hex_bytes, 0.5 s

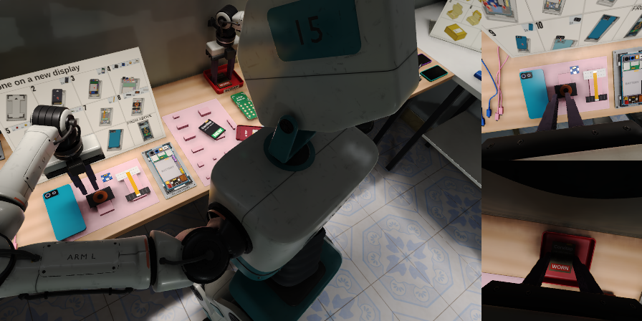R 22 827 985, 0 100 0, 84 0 54, 56. L -318 765 428, 0 100 0, 85 0 53, 18. Base. Camera 1665, 10 81 58, 99 -12 0

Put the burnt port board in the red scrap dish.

7FE7FF7E38027F9801714800800800800800800DB2800800800
